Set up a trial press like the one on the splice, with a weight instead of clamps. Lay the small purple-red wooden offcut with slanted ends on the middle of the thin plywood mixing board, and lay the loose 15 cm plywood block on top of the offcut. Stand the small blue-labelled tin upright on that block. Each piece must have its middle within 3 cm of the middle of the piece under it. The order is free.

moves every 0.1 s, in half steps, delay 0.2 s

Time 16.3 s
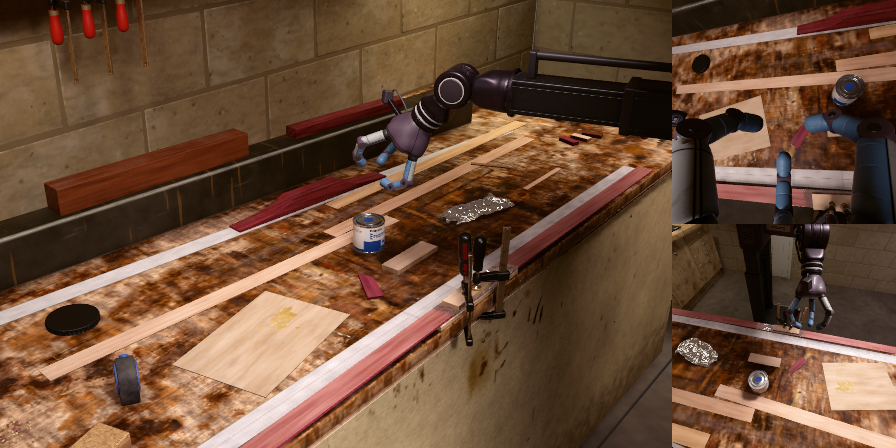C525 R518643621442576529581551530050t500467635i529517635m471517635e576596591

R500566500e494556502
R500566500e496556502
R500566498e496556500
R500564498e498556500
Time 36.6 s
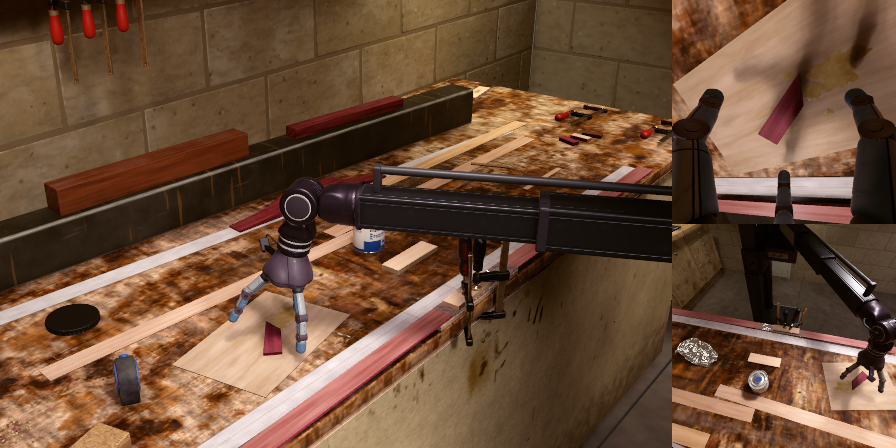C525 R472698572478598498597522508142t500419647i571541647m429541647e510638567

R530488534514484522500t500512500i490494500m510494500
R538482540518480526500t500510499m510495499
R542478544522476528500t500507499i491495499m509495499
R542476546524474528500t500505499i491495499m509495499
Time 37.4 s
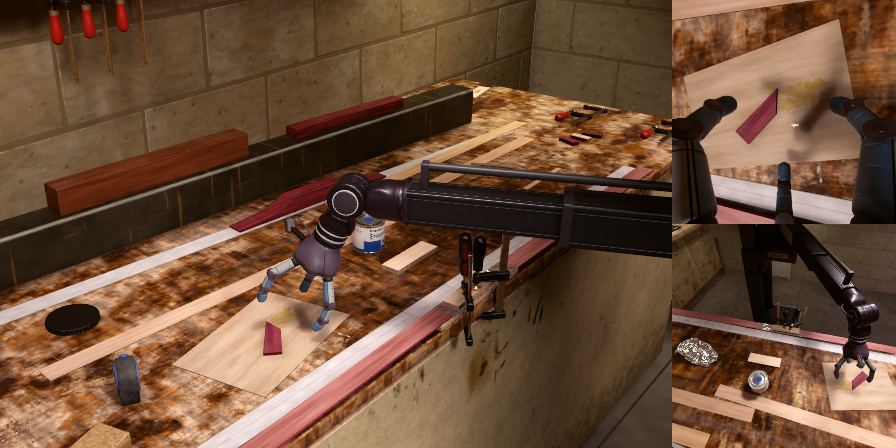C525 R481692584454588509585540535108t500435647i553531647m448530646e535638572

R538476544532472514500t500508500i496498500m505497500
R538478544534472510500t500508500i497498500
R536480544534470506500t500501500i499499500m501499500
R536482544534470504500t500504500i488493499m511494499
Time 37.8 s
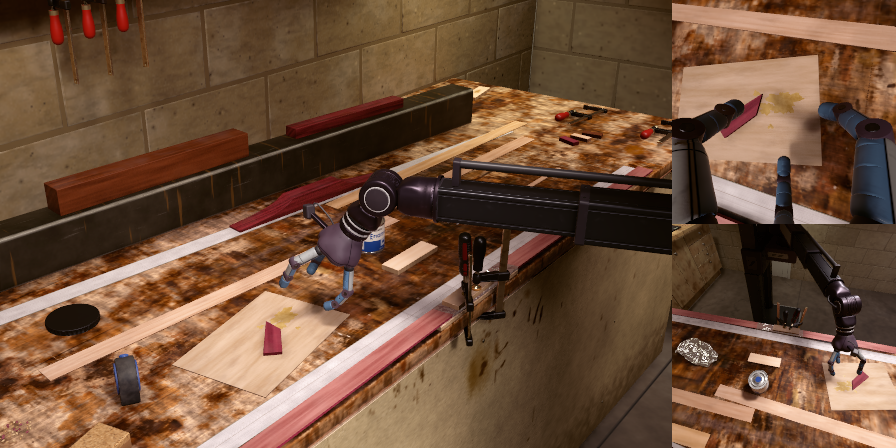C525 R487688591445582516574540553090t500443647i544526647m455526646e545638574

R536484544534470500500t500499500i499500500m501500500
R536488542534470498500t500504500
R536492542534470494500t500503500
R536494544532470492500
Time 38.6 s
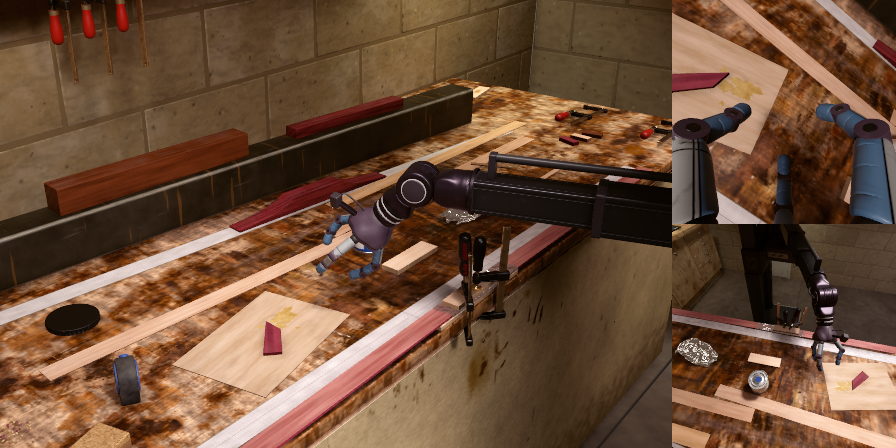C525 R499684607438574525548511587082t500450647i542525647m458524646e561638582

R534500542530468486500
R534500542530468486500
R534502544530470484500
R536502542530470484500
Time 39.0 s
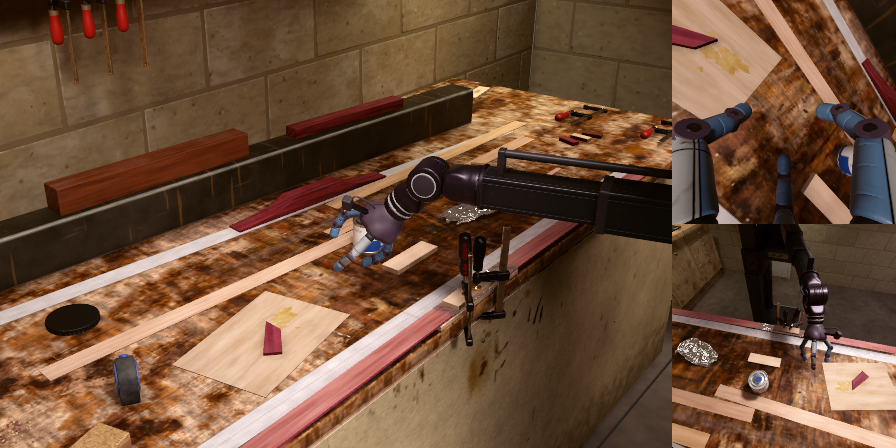C525 R505684614439575527530491595081t500451647i542524647m458524646e566638587

R536504542528470482500
R536506544526470480500
R534512544524468478500
R532516544522468476500
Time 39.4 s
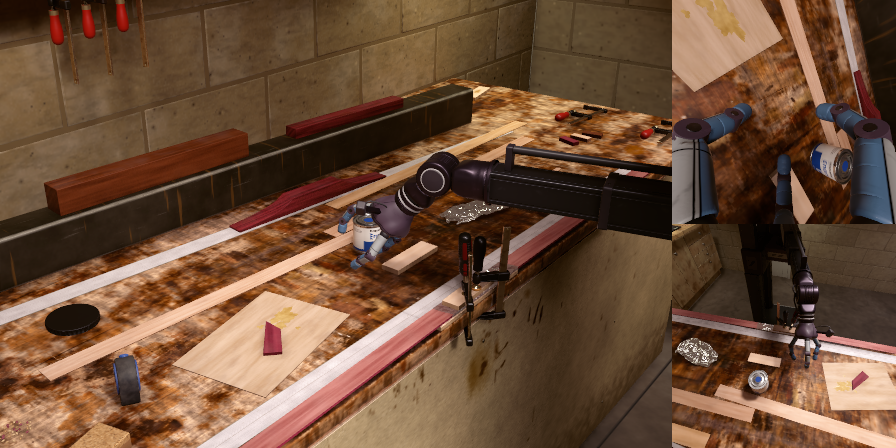C525 R512684623441575529508470595081t500451647i542524647m458524646e571638594

R534520544518468474500
R534522544516470470500
R532524542512470468500
R532526544510470466500
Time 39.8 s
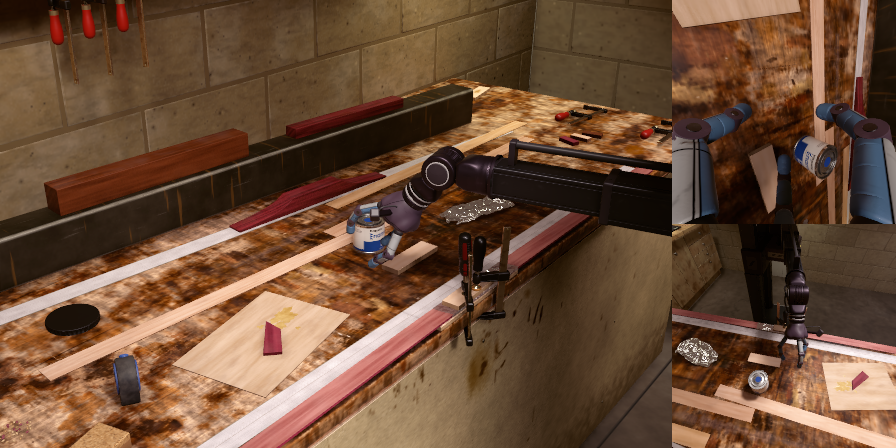C525 R518687630447580528485458590081t500451647i542524647m458524646e573638602

R532528544504470466500
R532528542502472464500
R532526542498472464500
R530526542496472464500
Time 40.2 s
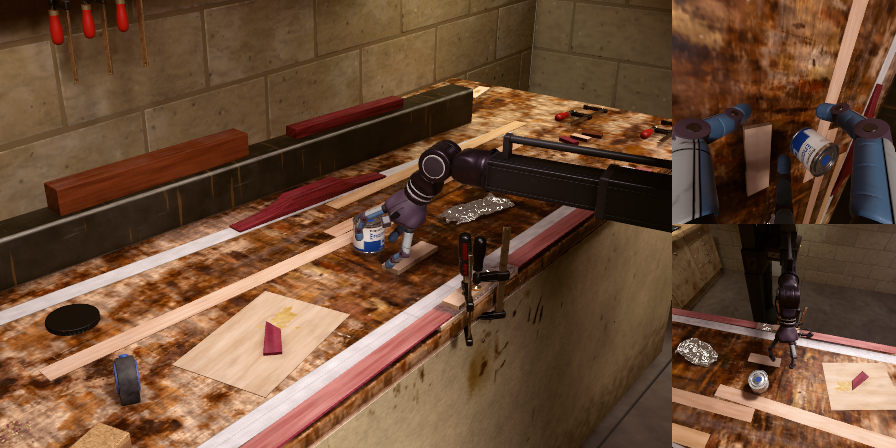C525 R524692638459588524461459582081t500451647i542524647m458524646e571638611

R530524544490472464500
R530522544488474464500
R532518546486476464500
R530514544484478466500
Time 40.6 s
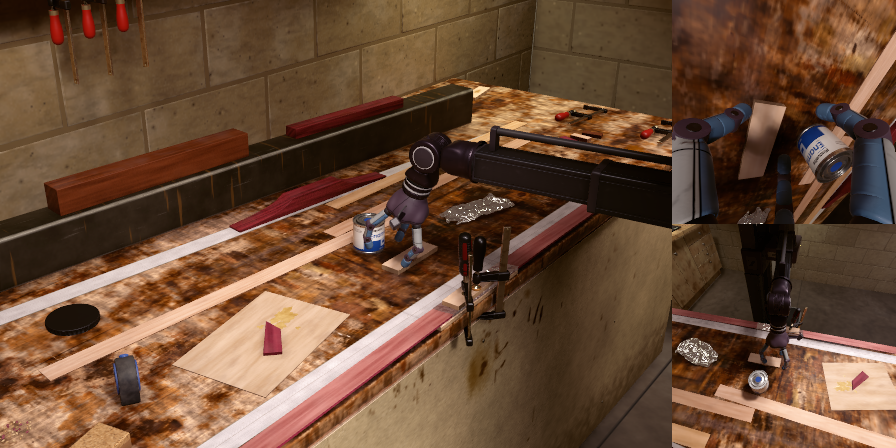C525 R529696644473595517442470576081t500451647i542524647m458524646e567638620

R526510538484482470500
R520506532486486476500
R514502522488490482500
R512500514492492488500
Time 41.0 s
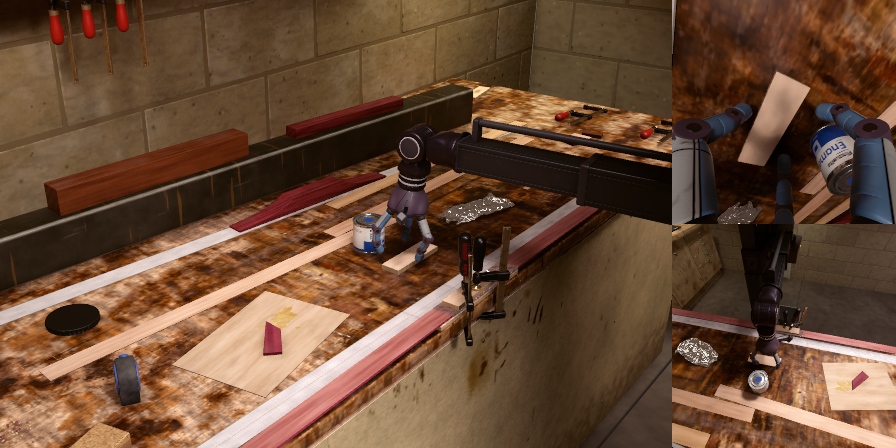C525 R535699651491599506428489569081t500451647i542524647m458524646e561638633

hold
hold
hold
hold
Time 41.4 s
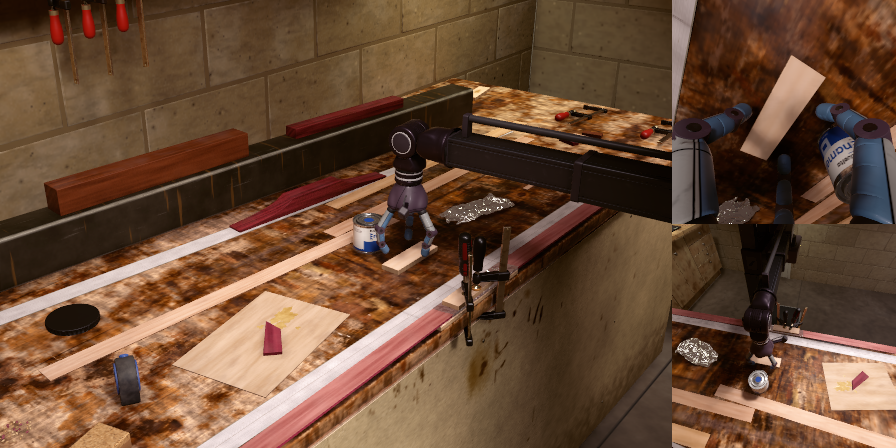C525 R538700654499600500424499565081t500451647i542524647m458524646e558638639

R500500502
R500508502e498508502
R500522500e498522502
R500534500e498536502
R500534500e498534500
R500522500e498522502
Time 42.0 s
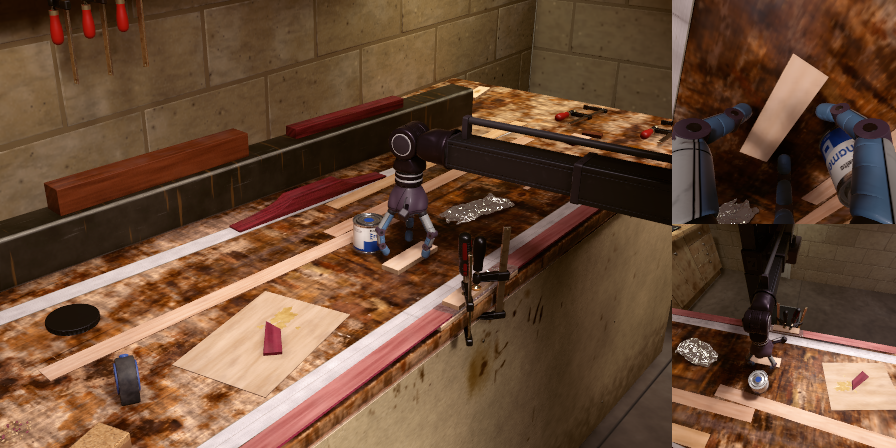C525 R538702654500600500424499565081t500451647i542524647m458524646e558641639

hold
hold
hold
Rt500503500i497498500m503498500
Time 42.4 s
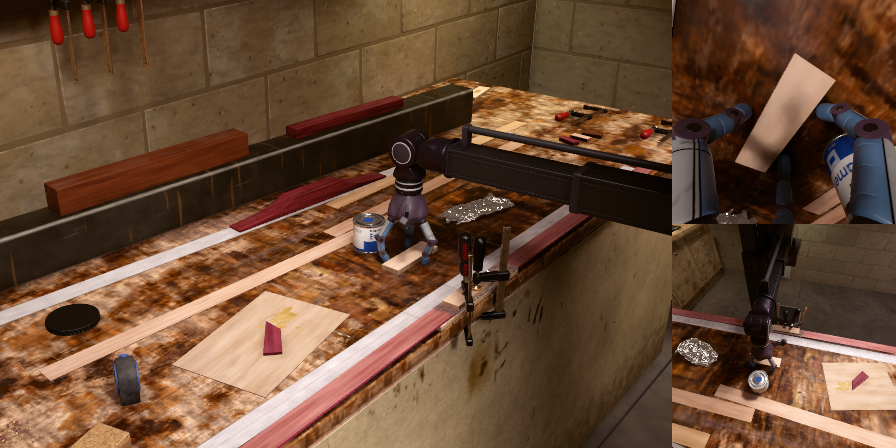C525 R538705654499600500424499565081t500451647i542524646m458525646e558644639

Rt500509500i492496500m508495500
Rt500512500i490494500m510494500
Rt500512500i490494500m510494500
Rt500512500i490494500m510494500
Rt500502500i498499500m501499500
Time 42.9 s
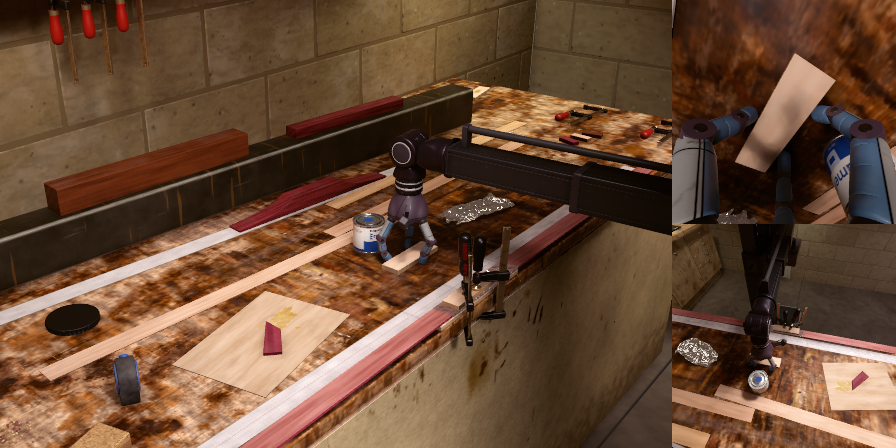C525 R538705654499600500424499565063t500461647i535520647m466520646e558644639

Rt500505498i495496498m504496498
R498500502500500500500t500509497i492493497m508493497
R498500500t500511497i491493497m509492497
Rt500513497i491492498m509492498
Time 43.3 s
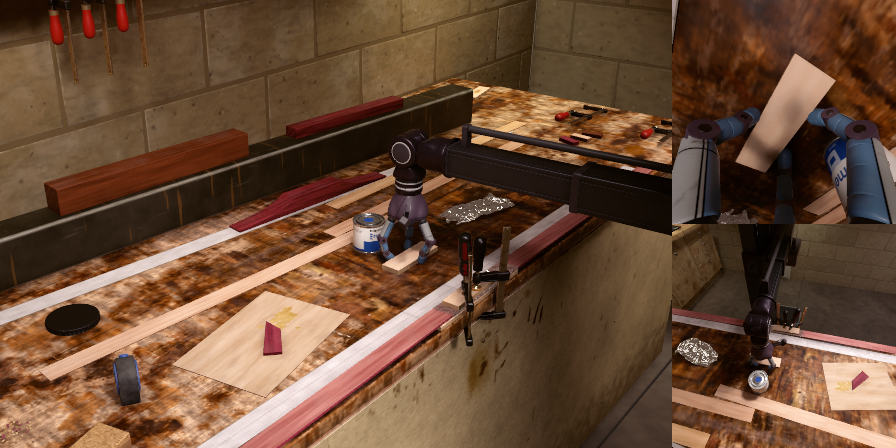C525 R538705654500600500424500565057t500462647i530519646m470519646e558644640

Rt500514496i495492498m505492498
R500500500t500513497i498492499
Rm501491499
Ri500491499
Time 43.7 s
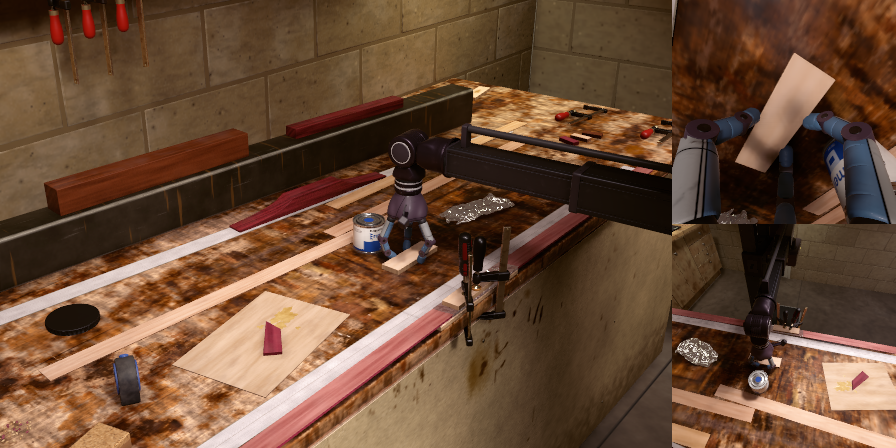C525 R538705654500600500424500565050t500462647i525518645m475518645e558644640

R500498500
R500488500e498488500
R500472500i500491499m500490499e498474500
R500460500e498460500
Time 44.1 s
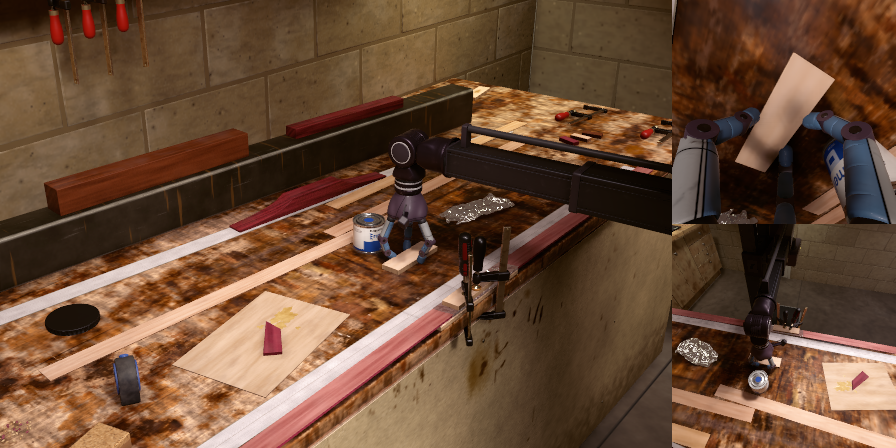C525 R538705654500600500424500565051t500461647i526517645m475517645e558643640

R500458500e500458500
R500470500i502491499m499490499e500470500
hold
hold
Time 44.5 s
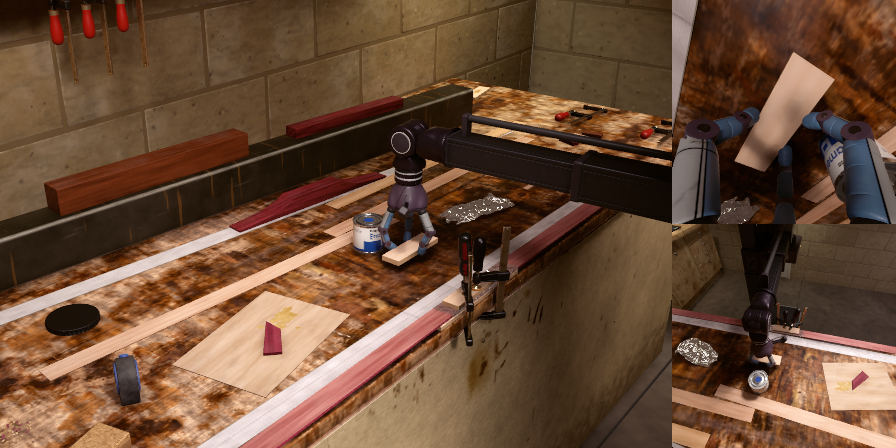C525 R538699654500600500424500565051t500461647i526517645m474517646e558638640

hold
R496500492504504506500
R490498482508508512500
R480496468514514522500
R474492460518518528500
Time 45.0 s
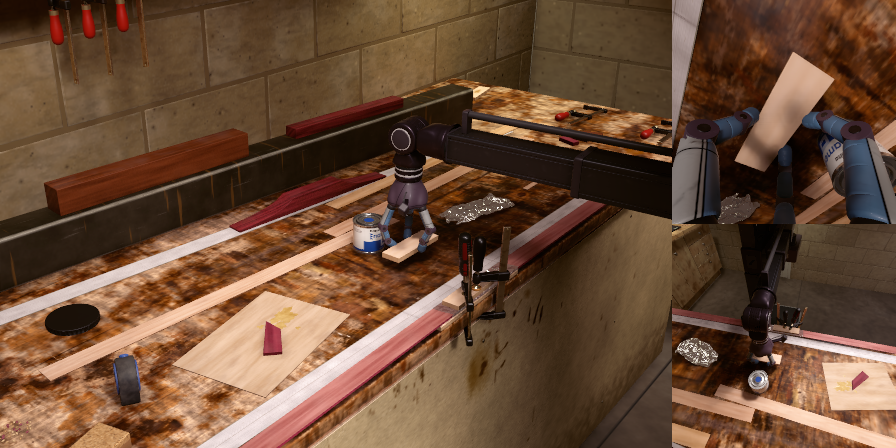C525 R537698654499600500424499565051t500461647i526517645m474517646e558636639

R470488454518522534500
R470484454516524536500
R470480456512526536500
R470476456510528536500
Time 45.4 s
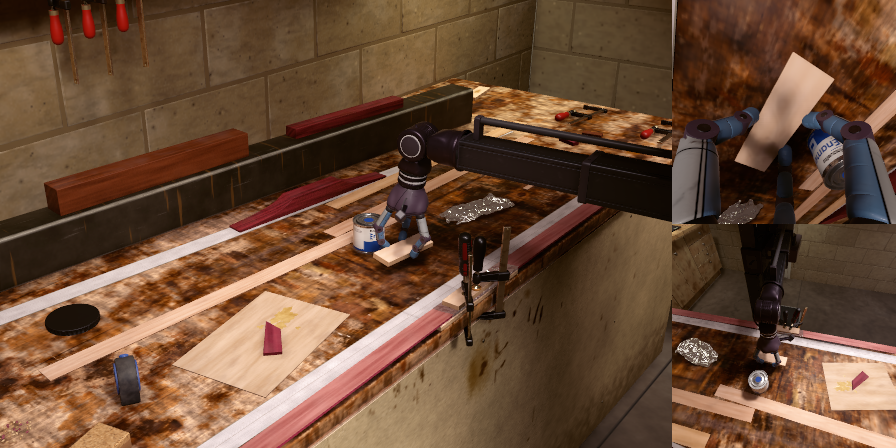C525 R532696648482598512434479572051t500461647i526516645m474517646e565636625

R470474454506528536500
R470472456504530536500
R470472456500530536500
R468472456498530536500
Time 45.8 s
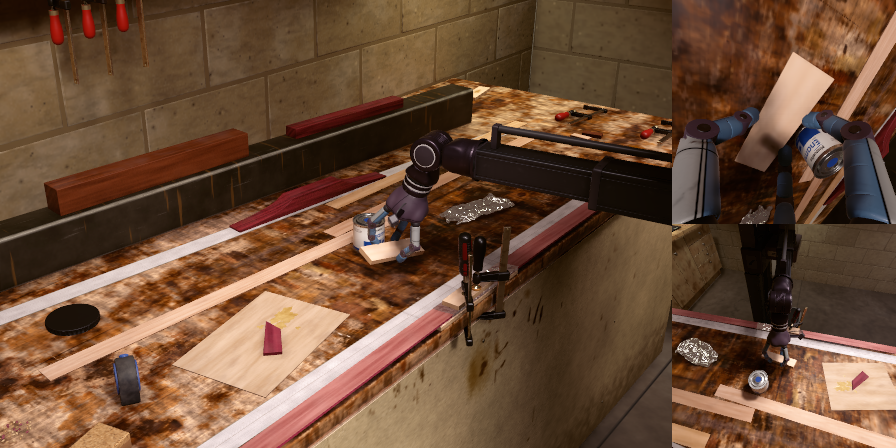C525 R527693641467592521450464579051t500461647i526516645m474516646e569636615

R470472456494530534500
R470472456490530532500
R468474456486530530500
R466478456482532530500
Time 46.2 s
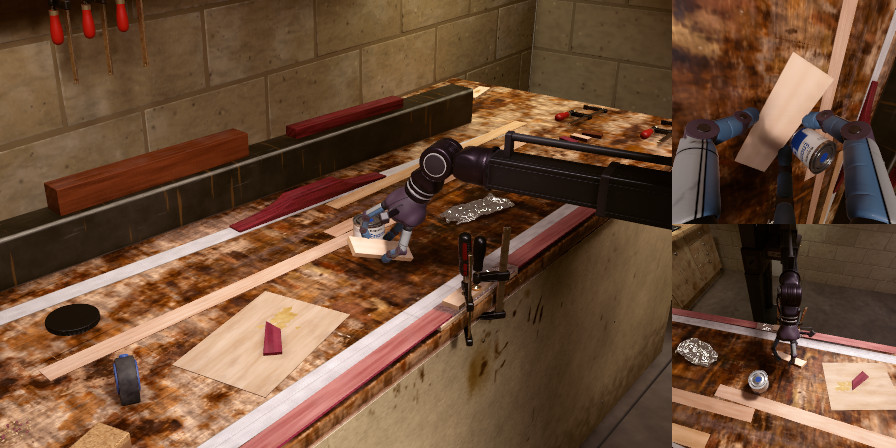C525 R522688634452584527474457587051t500461647i526516645m474516646e572637604

R466482456480532526500
R466484454476532524500
R468490456474530522500
R468492456472532520500
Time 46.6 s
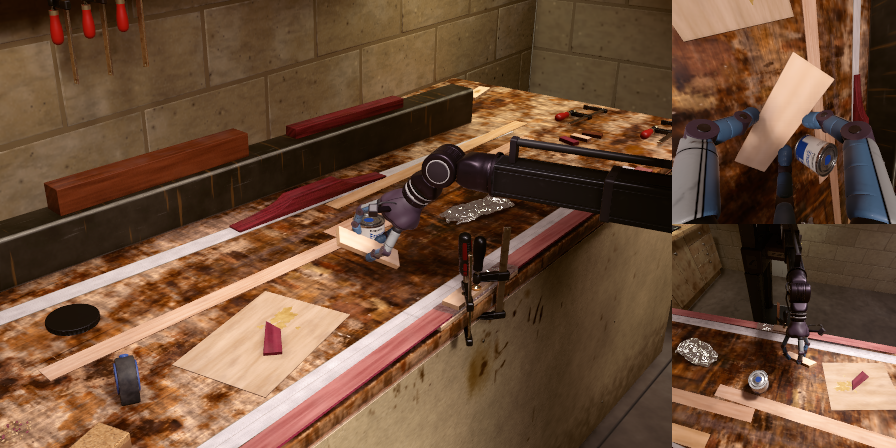C525 R515684625443577529501465594051t500461647i526516645m474516646e572636595

R466496456472532518500
R466498456472532514500
R466498458470530514500
R468500458468530514500
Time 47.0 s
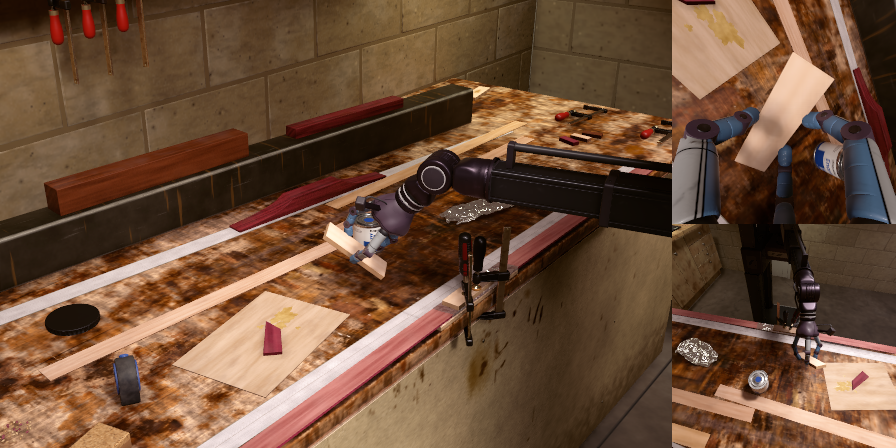C525 R510682618440575528520480596051t500461647i526516645m474516646e569637590

R466498458468530514500
R468498458468532514500
R466498456470532512500
R466500456468532512500
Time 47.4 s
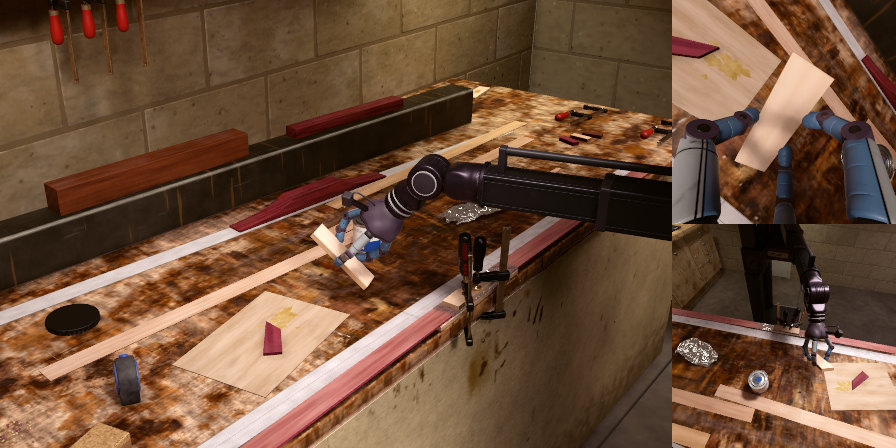C525 R504682611439575526539500592051t500461647i526516645m474516646e565637585

R466504456468530508500
R466506456466530508500
R464510456466530504500
R464512456466532502500
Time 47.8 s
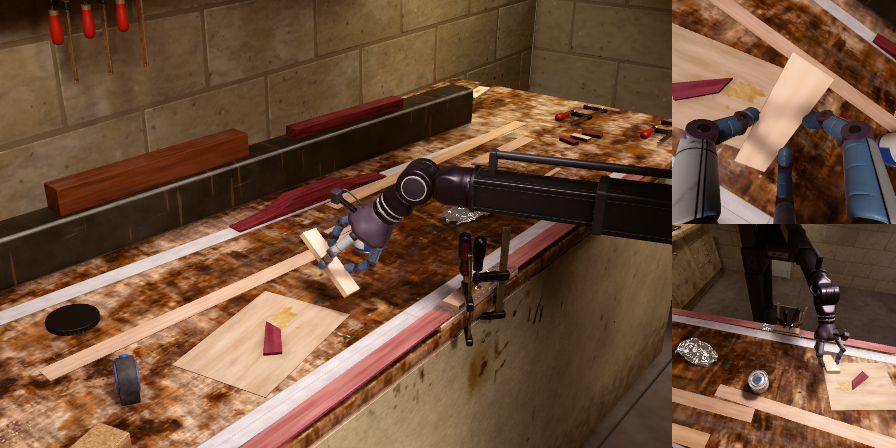C525 R497683602438575523557522579051t500461647i526516645m474516646e558636579

R464516456466530498500
R464520456466530494500
R464522456468530492500
R464524456468530488500
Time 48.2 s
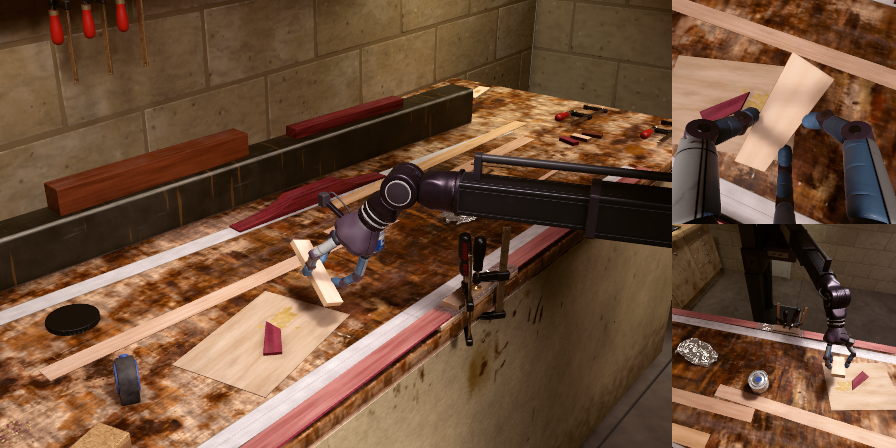C525 R491685595442579518570537561051t500461647i526516645m474516646e549636575

R462524454468530486500
R462524454468528482500
R460526454470528478500
R460526456474528474500
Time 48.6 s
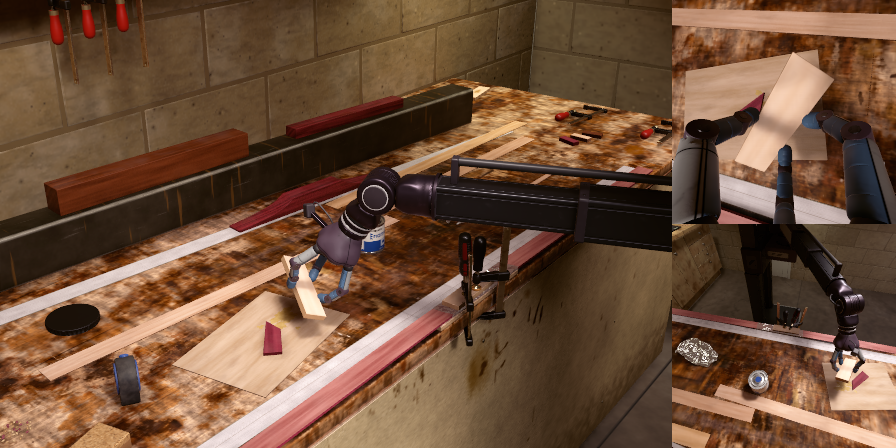C525 R486689588449585513580542542051t500461647i526516645m474516646e541636572

R460526452476528472500
R460522452478526472500
R464518458482522474500
R470514468486516478500
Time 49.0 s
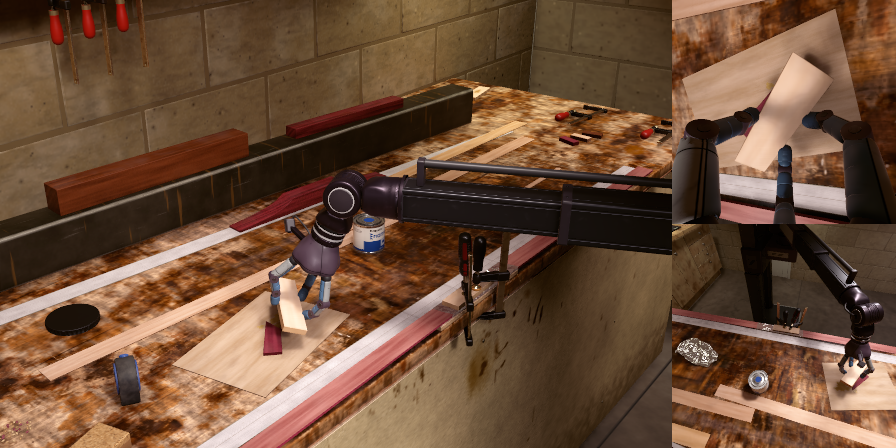C525 R479693579463593506591535521051t500461647i526516645m474516646e526636569

R478510476490510482500
R486506482492506486500
R492502490496504492500
hold
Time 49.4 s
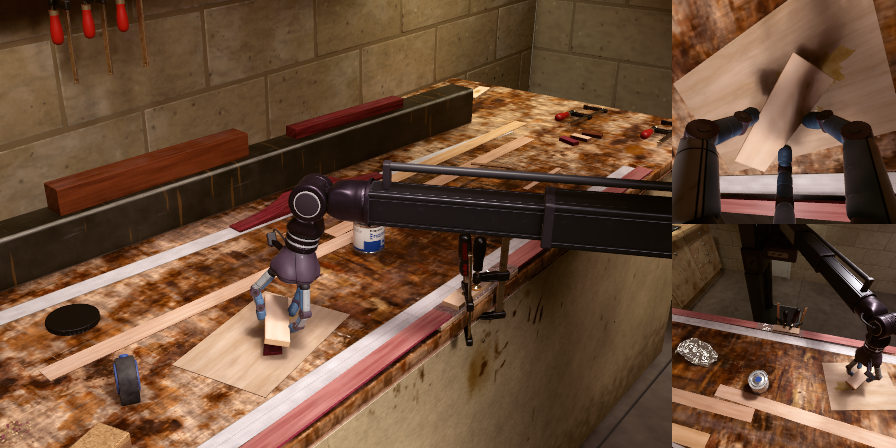C525 R474696573477597500597523507051t500461647i526516645m474516646e512636567

hold
hold
R500504500
R500516500e500516500
R500530500e500530500
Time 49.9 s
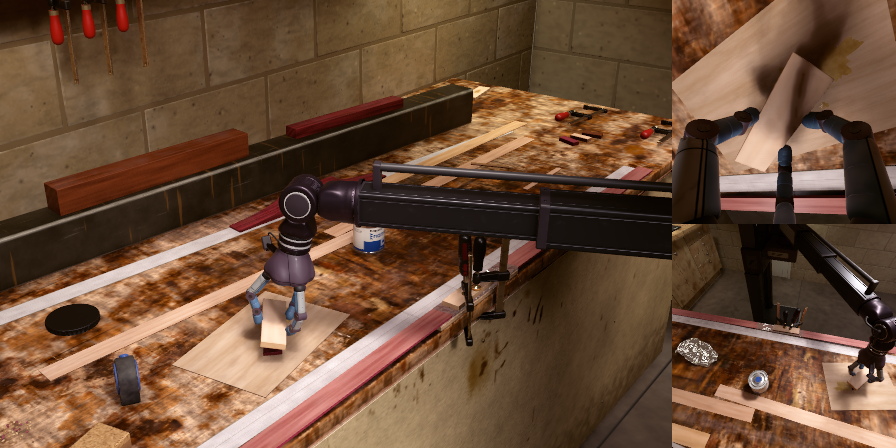C525 R473697572481598499598519505051t500461647i526516645m474516646e509636567

R500538500e500538500
R500530500e500532500
hold
hold
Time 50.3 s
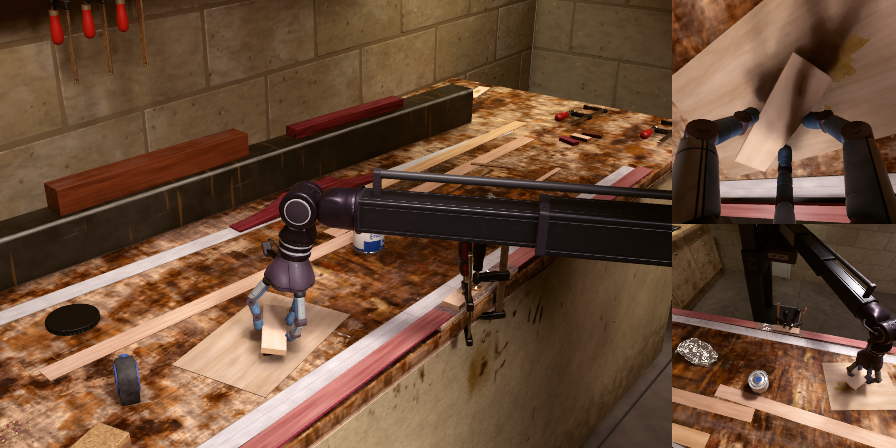C525 R473702572481598499598519505051t500461647i526516645m474516646e509642567

hold
Rt500511497i500496499m501496499
Rt500504499i500498500m500498500
Rt500499500i501500500m499500500
Rt500498500i501500500m498500500
Rt500498500i502501500m497500500
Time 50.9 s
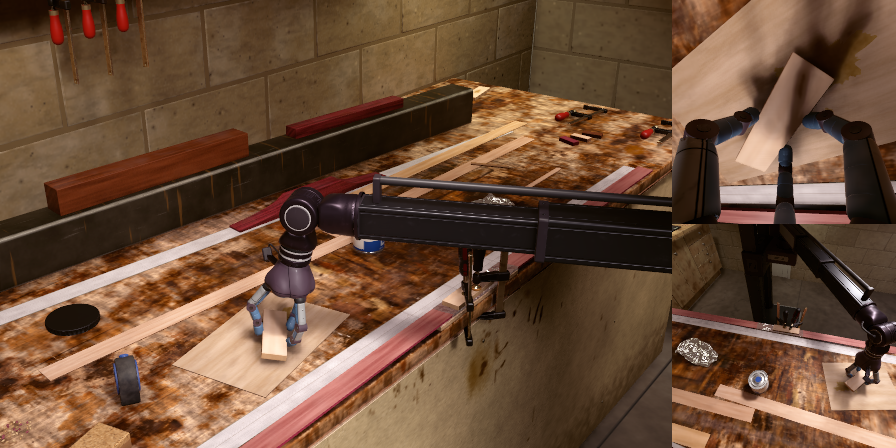C525 R473703572481598499598519505052t500460647i526517645m475517646e509642567

Rt500498500i503501500m497501500
Rt500495500i508503500m492503500
Rt500494500i510504501m490505501
Rt500497500i509504501m491504501
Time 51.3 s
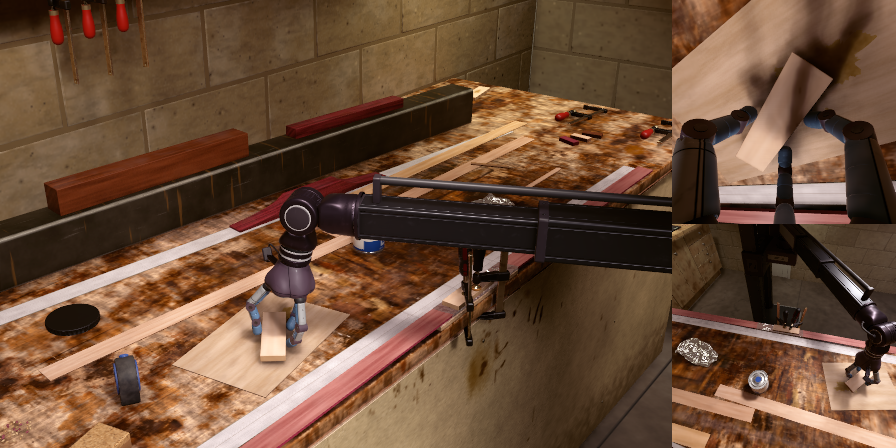C525 R473703572481598499598519505059t500456647i529518646m471519646e509642567

Rt500501500
Rm497501500
R500488500e500488500
R500472500i501500500e500472500
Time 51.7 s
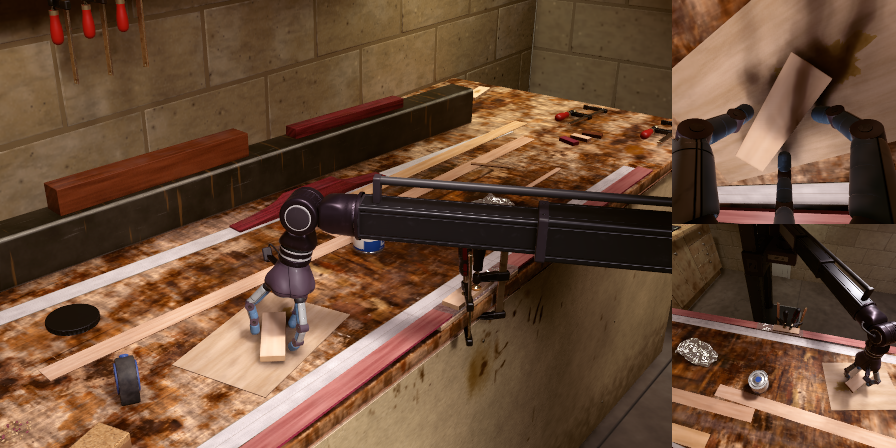C525 R473703572481598499598519505073t500454647i538522646m463522647e509642567

R500454500e502456500
R500446500e500448500
R500452500e500452500
R500470500e500470500
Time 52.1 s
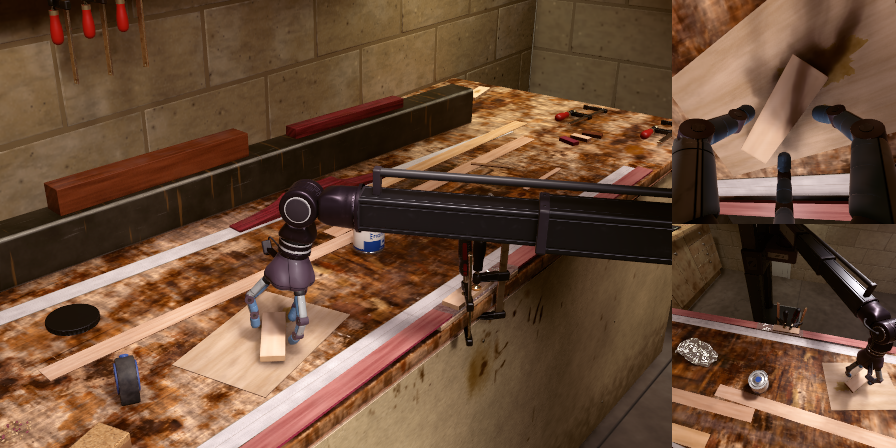C525 R473698572481598499598519505073t500455647i538522646m462523647e509639567

hold
hold
hold
R508496512504496506500t500496500i504502500m496502500
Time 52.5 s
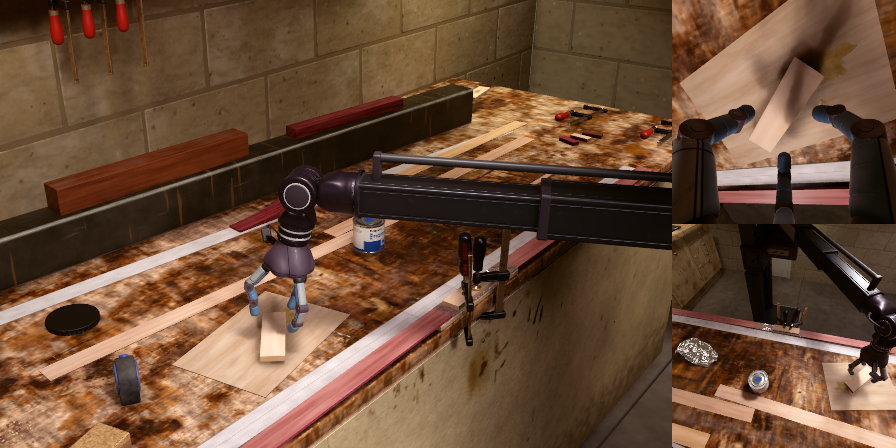C525 R473693572481598499598519505073t500455647i538522646m462523647e509632567

R516492528506492514500t500491500i509505500m491505500
R528488552512488522500t500485500i513508500m487507500
R534482566516484528500t500483500i516509500m484509500
R537478574522480530500t500486500i513507500
R537474576524476530500m492504500
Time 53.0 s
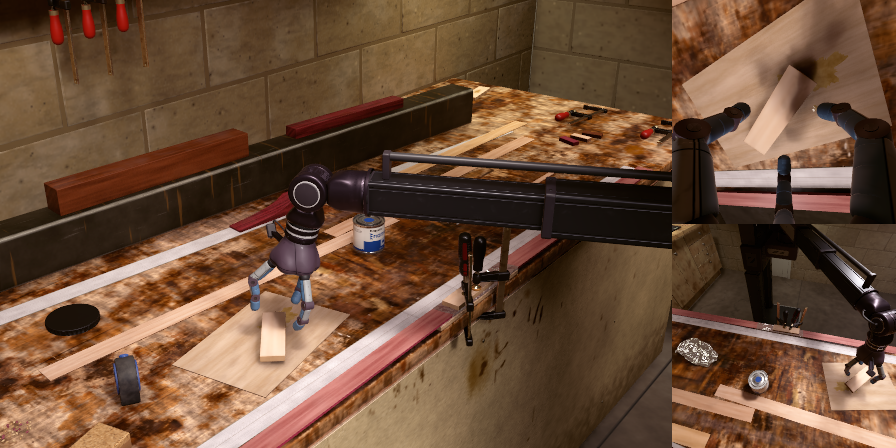C525 R476692577472596502596527511095t500444647i548528647m452528647e519632571

R537472576528476528500i503502500
R535472574528476524500
R535472572532476520500
R533472572532474518500
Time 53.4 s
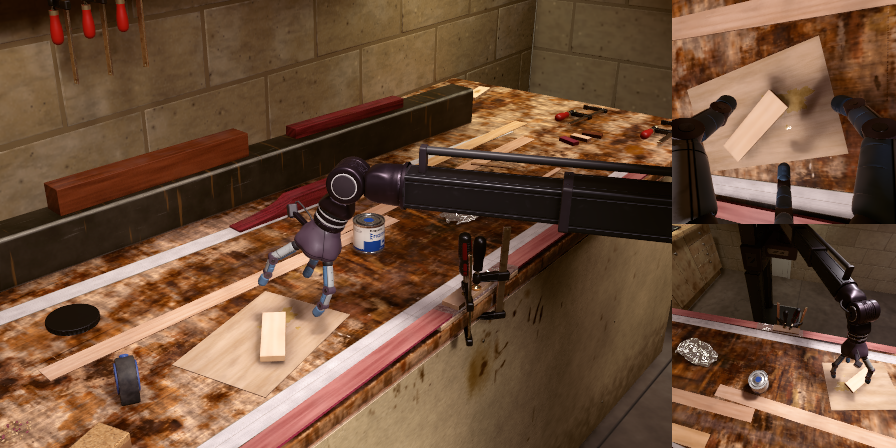C525 R481688589457590509588539526117t500433647i558533647m443533647e531632576

R533474572534474514500
R535476574534474512500
R535478572534474506500
R535478574536474504500
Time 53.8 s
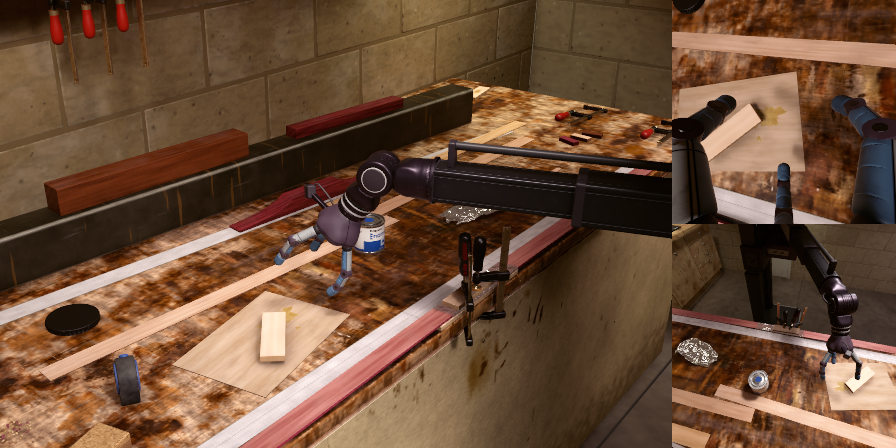C525 R487683602445582518578542547118t500433647i558533647m442533647e544632582

R533482574536472500500
R533486578536472496500
R533492578534472490500
R535496578532474488500
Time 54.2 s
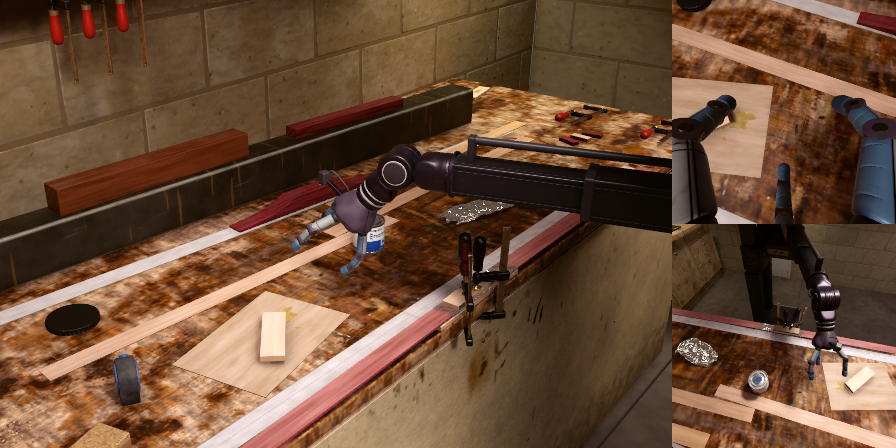C525 R493679615439575525567532567118t500433647i558533647m442533647e553633590

R535498578532474486500
R535500580530474484500
R535500582532474482500
R537500582532474482500
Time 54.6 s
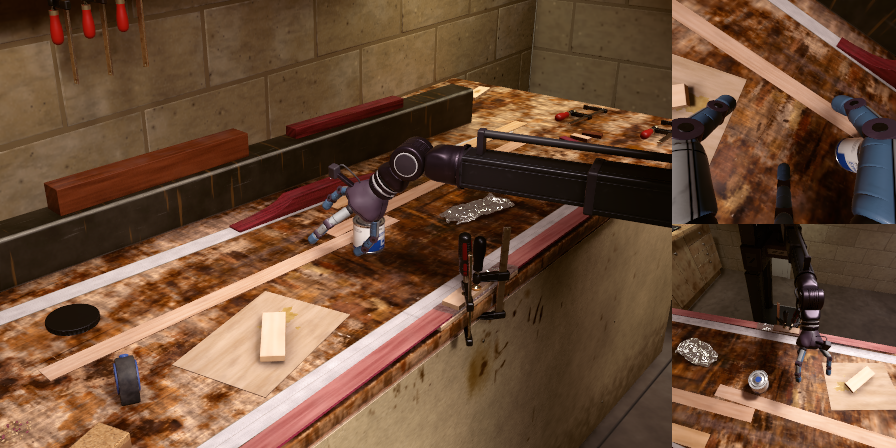C525 R500678631440574531555510583118t500433647i558533647m442533647e560633602

R539500586532476482500
R541500590530476480500
R543500598530476480500
R545502602528474480500
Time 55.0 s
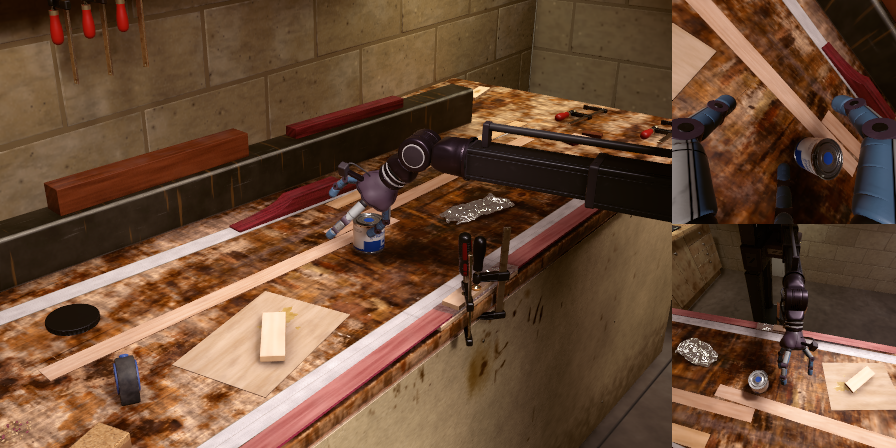C525 R505678643442574535543491590118t500433647i558533647m442533647e563633609

R541500594522478484500
R535500578516484488500
R524500556510490492500
R518500538506494494500
